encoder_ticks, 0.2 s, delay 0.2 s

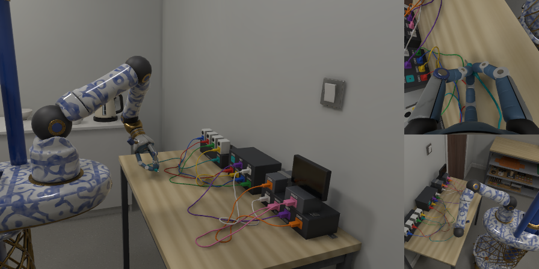R joints -15 58 44 107 107 -87 169, 421 169 47, 26 -66 -70, -26 65 -72, 3, tips 0 -6 142, 11 3 145, -11 3 144. Torso joints 514. Base. Camera 99 -1050 547, 38 88 -27, 92 -39 4
1880,2712,2553,3265,3265,1056,3971,3,0,-6,142,11,3,145,-11,3,144,514,0,0,2048

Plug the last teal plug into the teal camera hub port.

1880,2707,2554,3265,3269,1053,3968,0,0,-3,141,-5,-2,136,5,-1,135,514,0,0,2048
